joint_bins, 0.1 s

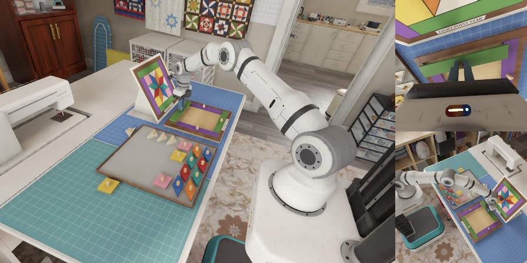R joints 41 69 54 0 57 -30, 603 -474 62, 1 0 -100, -20 -98 0, 12. Torso joints 530. Base. Camera 270 488 662, 18 -78 -59, -94 -31 12

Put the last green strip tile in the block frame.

128 129 128 128 127 128 0 128 128 128 128
